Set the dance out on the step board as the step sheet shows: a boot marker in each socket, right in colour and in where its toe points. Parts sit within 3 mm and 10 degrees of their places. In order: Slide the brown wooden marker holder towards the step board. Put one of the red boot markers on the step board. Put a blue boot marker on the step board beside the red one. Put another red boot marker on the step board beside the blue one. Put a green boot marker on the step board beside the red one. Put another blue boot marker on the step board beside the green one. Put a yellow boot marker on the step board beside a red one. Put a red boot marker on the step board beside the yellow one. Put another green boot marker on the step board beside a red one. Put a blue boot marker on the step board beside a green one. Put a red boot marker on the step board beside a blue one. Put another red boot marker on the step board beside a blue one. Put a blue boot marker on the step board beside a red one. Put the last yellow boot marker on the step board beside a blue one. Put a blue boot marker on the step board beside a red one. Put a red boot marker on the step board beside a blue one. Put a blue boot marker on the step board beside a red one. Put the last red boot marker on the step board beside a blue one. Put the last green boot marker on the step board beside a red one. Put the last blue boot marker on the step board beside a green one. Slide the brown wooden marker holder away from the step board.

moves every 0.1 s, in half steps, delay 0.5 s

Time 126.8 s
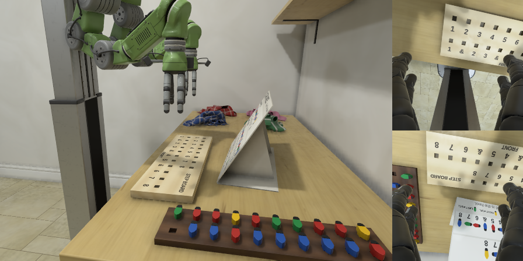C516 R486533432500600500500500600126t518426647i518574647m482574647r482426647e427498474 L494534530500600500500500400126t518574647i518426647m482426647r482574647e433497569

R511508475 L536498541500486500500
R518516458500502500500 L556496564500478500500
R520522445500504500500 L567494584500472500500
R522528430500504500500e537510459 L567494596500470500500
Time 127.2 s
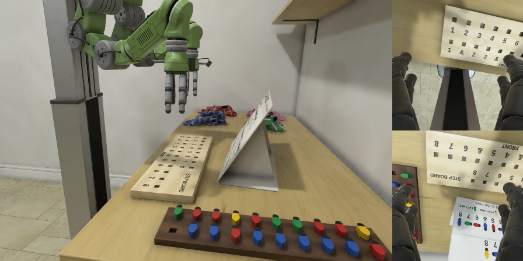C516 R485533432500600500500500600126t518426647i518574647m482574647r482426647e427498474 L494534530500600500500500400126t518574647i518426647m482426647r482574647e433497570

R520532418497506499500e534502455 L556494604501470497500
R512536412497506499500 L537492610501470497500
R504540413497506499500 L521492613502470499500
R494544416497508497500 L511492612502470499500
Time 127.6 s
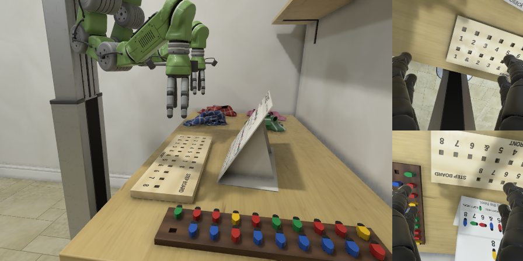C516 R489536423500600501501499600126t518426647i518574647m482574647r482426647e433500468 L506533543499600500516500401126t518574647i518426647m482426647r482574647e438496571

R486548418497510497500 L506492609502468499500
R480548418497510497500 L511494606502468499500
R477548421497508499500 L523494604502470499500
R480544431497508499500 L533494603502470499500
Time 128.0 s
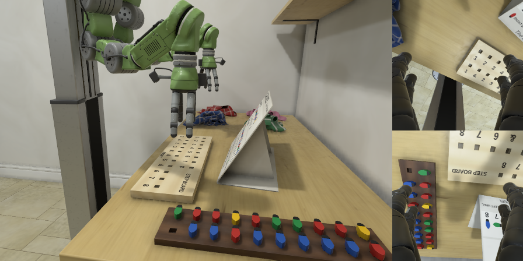C516 R492545404499600501505499600126t518426647i518574647m482574647r482426647e441501457 L516532566500600499538499408126t518574647i518426647m482426647r482574647e443495576

R487536441496508499500 L536494600502470499500
R492524456 L531494583502476499500e535484531
R495514472497504499500 L521496558502484499500e522482522
R496506487 L508498531501492497500
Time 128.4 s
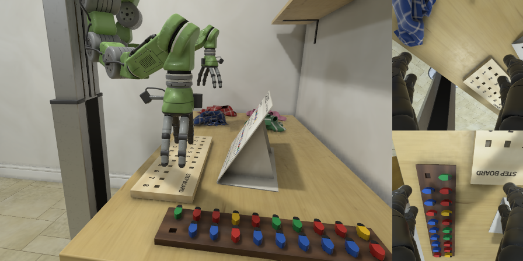C516 R489556386499600502512499599126t518426647i518574647m482574647r482426647e443504446 L519531590500600499559499419126t518574647i518426647m482426647r482574647e447493583

L499498511
hold
hold
hold
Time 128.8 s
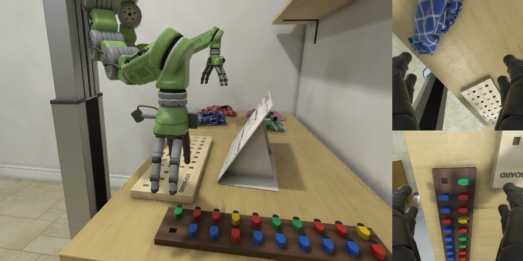C516 R487562376499600501516499599126t518426647i518574647m482574647r482426647e444504440 L526530606499600499572500430126t518574647i518426647m482426647r482574647e454491589

hold
hold
R499496504
hold
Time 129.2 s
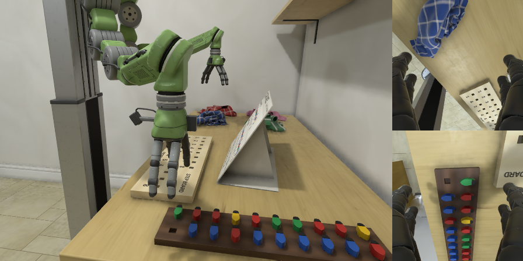C516 R487562375500600500517500599126t518426647i518574647m482574647r482426647e445504439 L527530608500600500573500432126t518574647i518426647m482426647r482574647e455490590

hold
R496498501
hold
R499502503 L499504503
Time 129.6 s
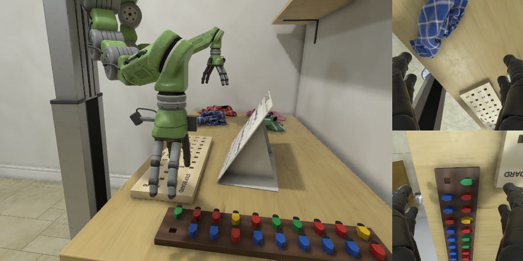C516 R487562375500600500517500599126t518426647i518574647m482574647r482426647e445504439 L527530608500600500573500432126t518574647i518426647m482426647r482574647e455490590

R499514503e500520500 L499516503e502516499
R498530501e500536500 L496530501e502532499
R498544501e500546500 L496544501e502546499
R498550501e500548500 L499552503e502550499
R499552503e500548500 L499554503e502552499
R499548503e500546500 L498550501e502550499
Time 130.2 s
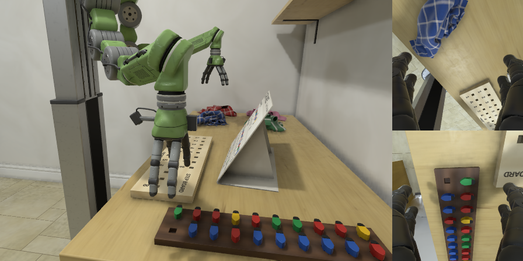C516 R487563375500600500517500599126t518426647i518574647m482574647r482426647e445506439 L527530608501600500573499432126t518574647i518426647m482426647r482574647e455491590

R499542503e500544500 L496544501e502544499
R497534503e500542500 L497534503e503538501
R498518501e500530500 L497518503e504524501
hold
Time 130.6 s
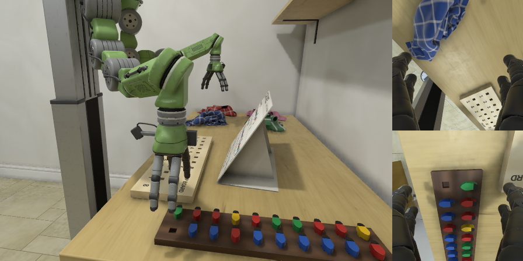C516 R487574375500600500517500599126t518426647i518574647m482574647r482426647e445516439 L527541608500600500573500432126t518574647i518426647m482426647r482574647e455502590

R498496501 L498500501
hold
hold
hold
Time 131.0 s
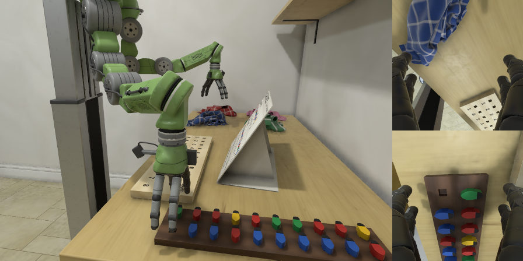C516 R487583375500600500517500599126t518426647i518574647m482574647r482426647e445525439 L527550608500600500573500432126t518574647i518426647m482426647r482574647e455510590

R502514499499498498500
R506528498
R504536499
R501538502
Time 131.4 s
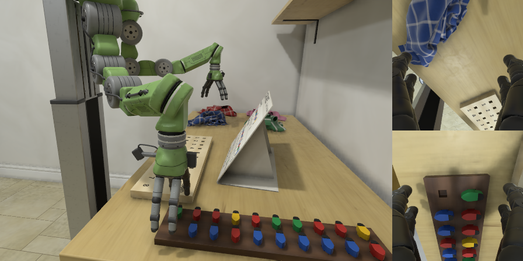C516 R487583375500600500517500599126t518426647i518574647m482574647r482426647e445525439 L527550608500600500573500432126t518574647i518426647m482426647r482574647e455510590

R499530503
R497520503
R497510503
hold
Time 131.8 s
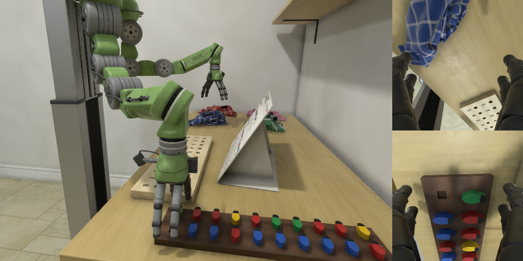C516 R488588375500600500516500599126t518426647i518574647m482574647r482426647e445526439 L527550608500600500573500432126t518574647i518426647m482426647r482574647e455510590

hold
hold
hold
R498498501t500505500i500495500m500495500r500505500
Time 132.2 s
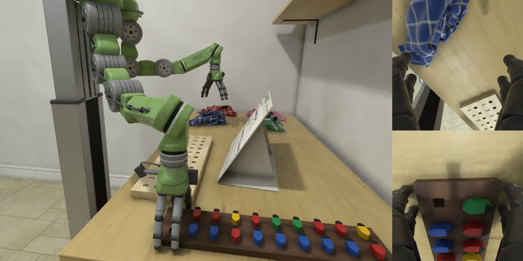C516 R488593375500600500516500599126t518426647i518574647m482574647r482426647e445528439 L527550608500600500573500432126t518574647i518426647m482426647r482574647e455510590

Rt500511500i500489500m500489500r500511500
R500498500t500506502i500490503m500490503r500510503
Rt500499500i500501500m500501500r500499500
Rt500507502i500486503m500486503r500514503
Rt500520503i500468503m500468503r500532503
R498498501t500530503i500453500m500453500r500547500
R496498499t500529502
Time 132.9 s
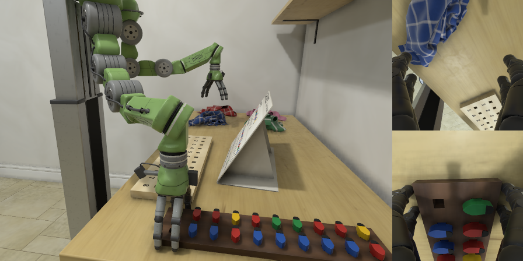C516 R488593375501600500516500599120t518432647i518568647m482568647r482432647e445528439 L527550608500600500573500432126t518574647i518426647m482426647r482574647e455510590

R489498497i500455500m500455500
R475498495
R460498494
R445498492
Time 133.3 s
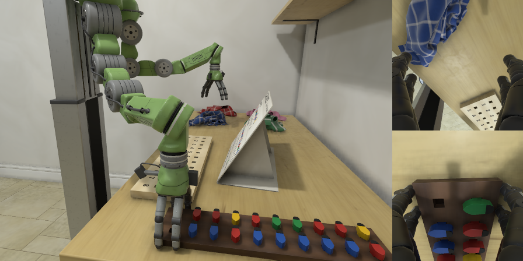C516 R488593375501600500516500599114t518435648i518565648m482565648r482435648e445528439 L527550608500600500573500432126t518574647i518426647m482426647r482574647e455510590

R432498492
R425498495
R420498498
R419498503
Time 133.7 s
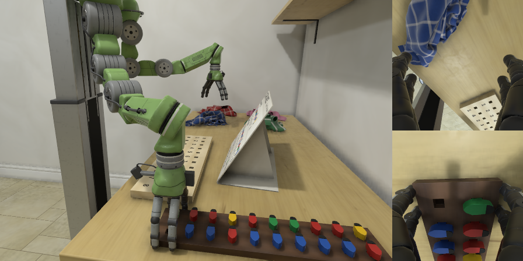C516 R484593374501600500515500599113t518435648i518565648m482565648r482435648e443529439 L527550608500600500573500432126t518574647i518426647m482426647r482574647e455510590

R421498510
R423500516
R423500522
R427500528
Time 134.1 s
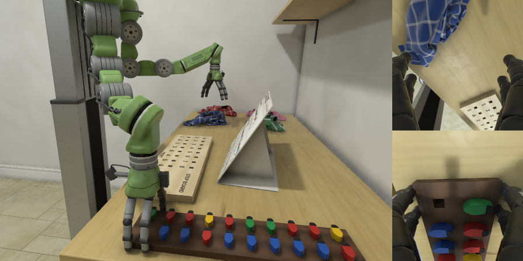C516 R471593372501600500515500599113t518435648i518565648m482565648r482435648e437531441 L527550608500600500573500432126t518574647i518426647m482426647r482574647e455510590

R439500532
R452500532501500502500
R465500528
R479500519
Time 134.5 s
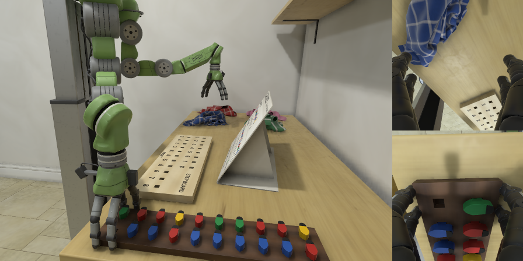C516 R453593375501600500516500599113t518435648i518565648m482565648r482435648e429534447 L527550608500600500573500432126t518574647i518426647m482426647r482574647e455510590

R489500512
hold
hold
hold
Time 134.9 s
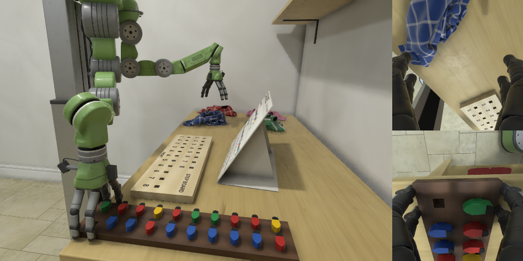C516 R441593382500600500516500599113t518435648i518565648m482565648r482435648e423536457 L527550608500600500573500432126t518574647i518426647m482426647r482574647e455510590

R498498501t500514502i500477503m500477503r500523503
R498496501t500501500i500500501m500500501r500500501
R498494501t500499500i500501500m500501500r500499500
Rt500499500i500501500m500501500r500499500
R498494501t500499500i500501500m500501500r500499500
R498492501t500498501i500502501m500502501r500498501
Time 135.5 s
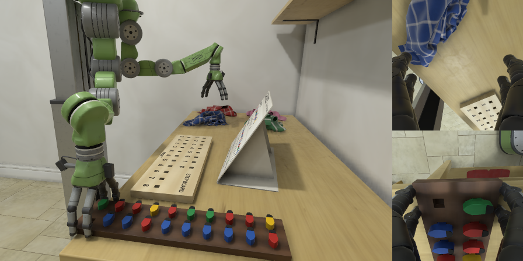C516 R439593383500600500517500599115t518434648i518566648m482566648r482434648e422536458 L527550608500600500573500432126t518574647i518426647m482426647r482574647e455511590

R499484503t500494500i500505500m500505500r500496500
R499474503r500496499
R498460501i500503499m500503499r500497499
R498448501t500499499
R498446501m500501499r500498499
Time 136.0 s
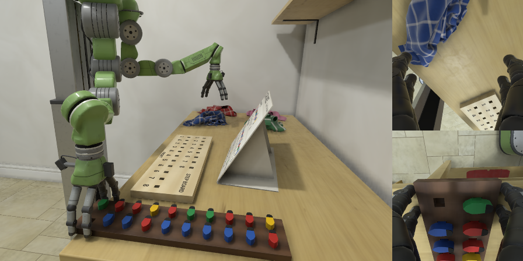C516 R439592383500600500516500599121t518432648i518569648m482569648r482431648e422536458 L527550608500600500573500432126t518574647i518426647m482426647r482574647e455510590

R498454501
R500474500
R500492500
R498498501
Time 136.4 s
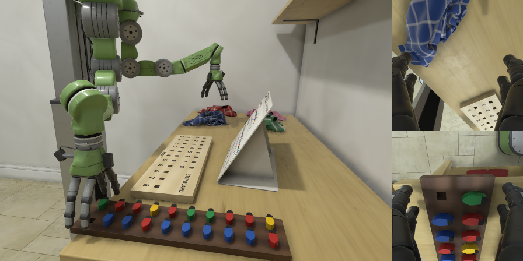C516 R439584383500600499516501599126t518426647i518573647m482573647r482427647e422533458 L527550608500600500573500432126t518574647i518426647m482426647r482574647e455510590

hold
Rt500502499i500501498m500499499r500501499
Rt500507502i500494501m500492502r500509502
Rt500524506i500485504m500485504r500515504
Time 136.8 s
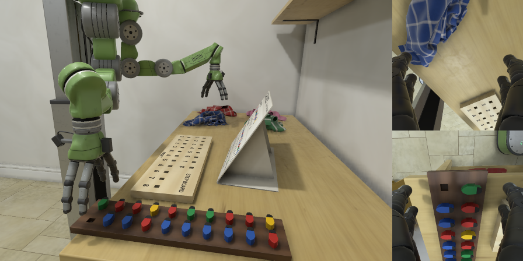C516 R439578383500600500516500599126t518426647i518573647m482573647r482426646e423531457 L527550609500600500573500432126t518574647i518426647m482426647r482574647e455511590

Rt500524506i500485504m500485504r500515504
Rt500524504i500485503m500484503r500515503
Rt500522501i500484502m500484502r500516502
Rt500518500i500484502m500484502r500516502
Rt500513499i500484501m500484501r500516501
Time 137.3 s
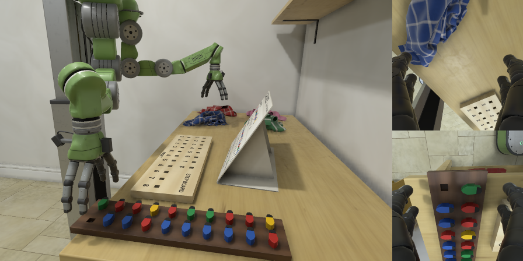C516 R439578383500600500516500599123t518431648i518570647m482569647r482431647e423531457 L527550608500600500573500432126t518574647i518426647m482426647r482574647e455510590

Rt500509498i500484500m500484500r500515500
Rt500508497i500485499m500485499r500515499
Rt500508496i500485498m500486498r500515498
Rt500508496i500488498m500489498r500512498
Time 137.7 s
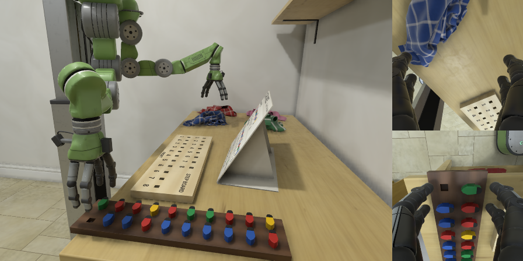C516 R439578383500600500516500599076t518460653i518553651m482551651r482448651e423531457 L527550608500600500573500432126t518574647i518426647m482426647r482574647e455511590

Ri500491498m500492498r500509498
Ri500493497m500494497r500506497
Ri500495497m500496497r500505497
Ri500496498m500496498
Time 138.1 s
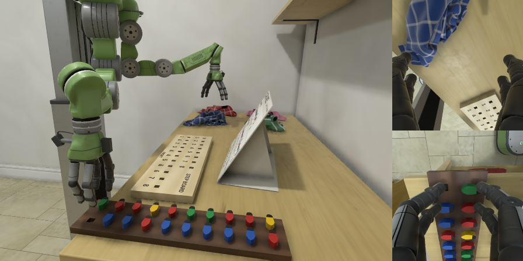C516 R439578383500600500516500599038t518477650i518531651m482530652r482470651e423531457 L527550608500600500573500432126t518574647i518426647m482426647r482574647e455510590

R497500499m500498499r500502499
hold
hold
hold
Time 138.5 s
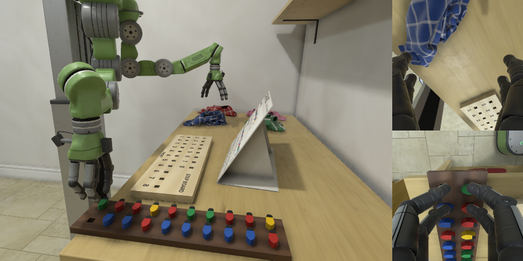C516 R439578383500600500516500599019t518484647i518519648m482519648r482481648e423531457 L527550608500600500573500432126t518574647i518426647m482426647r482574647e455510590

R501500504500486500500t500499500i500501500m500501500r500499500
R506504506500468500500
R513506506500452500500
R517508507499440498500
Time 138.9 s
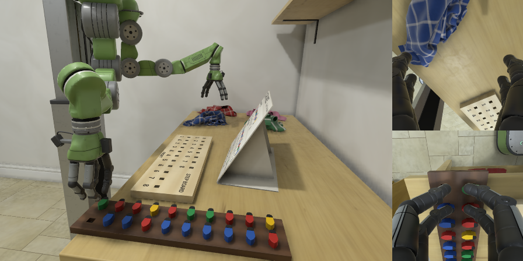C516 R439578383500600500516500599017t518484647i518517647m482517647r482484647e423531456 L527550608500600500573500432126t518574647i518426647m482426647r482574647e455510590

R518510509499434498500
R518510509500432500500
R518510509500432500500
R517510507500434500500
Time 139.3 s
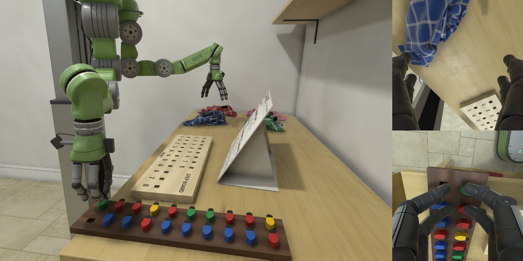C516 R441579384500600500494500600018t518483647i518517647m482517647r482483647e423530457 L527550608500600500573500432126t518574647i518426647m482426647r482574647e455511590

R518510509499432498500
R518510509499432498500
R518508509500434500500
R518508509500436500500
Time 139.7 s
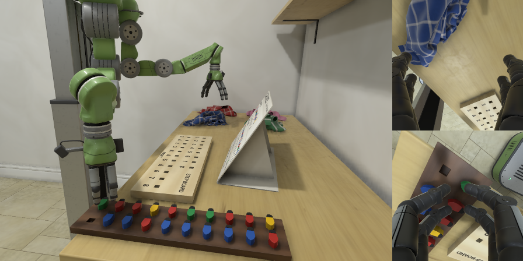C516 R445581385500600500445500584018t518483647i518517647m482518647r482483647e424529458 L527550608500600500573500432126t518574647i518426647m482426647r482574647e455510590

R513508506499448498500
R508504504499462498500
R503502503500480500500
hold
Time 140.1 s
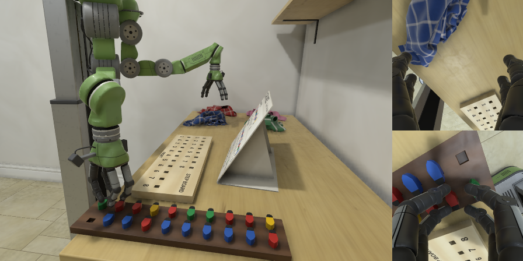C516 R450584387500600500411500546018t518483647i518517647m482518647r482483647e425529459 L527550608500600500573500432126t518574647i518426647m482426647r482574647e455510590

R498498501
hold
R498500501t500504500i500496500m500496500r500503500e499492503 Le502502499
R500512500t500506500i500494500m500494500r500505500
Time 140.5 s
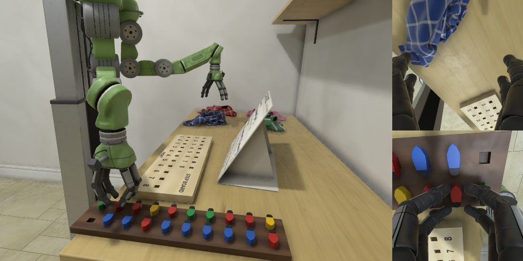C516 R452585388500600500401500517018t518483647i518517647m482518647r482483647e425528460 L527550608500600500573500432126t518574647i518426647m482426647r482574647e455510590

R500522500t500506500i500494500r500505500
R500518500t500506500i500494500m500494500r500505500
Rt500506500i500494500m500494500r500506500
R498502501t500503498i500495497m500495497r500505498
Rt500507496i500488494m500489494r500511495
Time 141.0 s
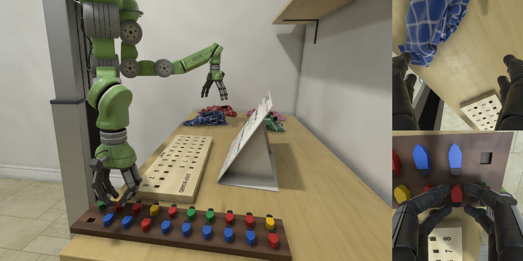C516 R452586388500600500401500517015t518485647i518516647m482516647r482484647e425527460 L527550608500600500573500432126t518574647i518426647m482426647r482574647e455511590

Rt500511494i500483491m500483491r500516492
R498498501i500483492m500483492r500516492
R498486501
R498470501
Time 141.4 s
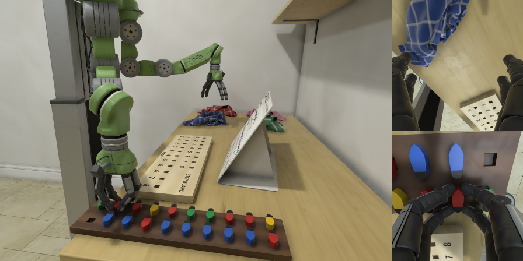C516 R452589388500600500401500517005t519490648i518512648m482512648r482488648e425528459 L527550608500600500573500432126t518574647i518426647m482426647r482574647e455511590

R498456501
R501448504499498498500
R516454510500494500500
R536464516500488500500
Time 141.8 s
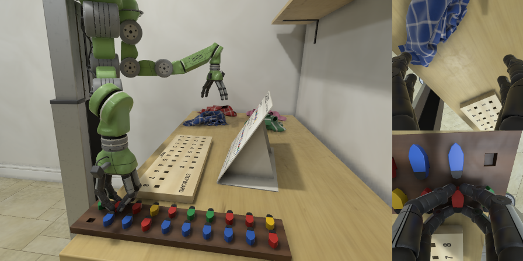C516 R452589388500600500402500517003t519491646i518510646m482511646r482489646e425528459 L527550608500600500573500432126t518574647i518426647m482426647r482574647e455511590

R566476529500480500500
R591484547500472500500
R607492565502468499500
R613496577502468499500
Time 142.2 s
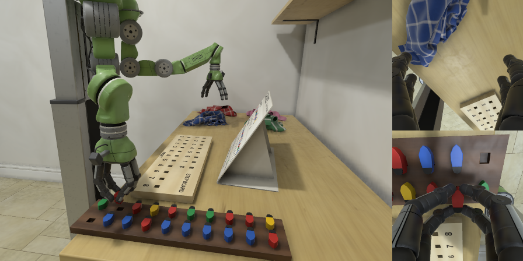C516 R453579388501600500401501516003t519491646i518510646m482511646r482489646e425524460 L527550608500600500573500432126t518574647i518426647m482426647r482574647e455511590

R603498587500468500500
R589498593499468498500
R573498598501468497500
R565498603501468497500
